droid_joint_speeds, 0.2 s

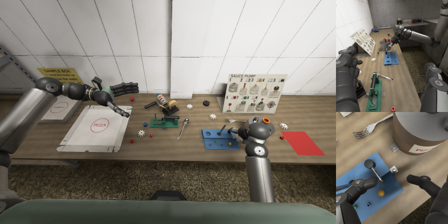R joints -9 13 14 123 9 -90 103, 476 -446 952, 41 -32 -85, -53 -85 7, 52, tips 0 -36 131, 23 102 129, 0 34 134, -23 102 129. L joints 38 59 -26 101 -64 51 124, 493 171 1218, -7 -99 -14, -98 9 -15, 126, tips 0 76 145, 23 -74 147, 0 -74 147, -23 -74 147. Torso joints 836. Base. Camera 131 2 1559, 65 1 -76, 1 -100 0

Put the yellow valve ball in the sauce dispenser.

[-0.26, -0.01, -0.29, 0.00, 0.02, 0.07, 0.13, 0.58, 0.000, 0.000, 0.000, 0.000, 0.000, 0.000, 0.000, 0.000, 0.000, 0.000, 0.000, 0.000, 0.01, 0.00, -0.01, -0.01, 0.00, 0.00, 0.00, 0.00, 0.000, 0.000, 0.000, 0.000, 0.000, 0.000, 0.000, 0.000, 0.000, 0.000, 0.000, 0.000, 0.000, 0.000, 0.000, 0.00]
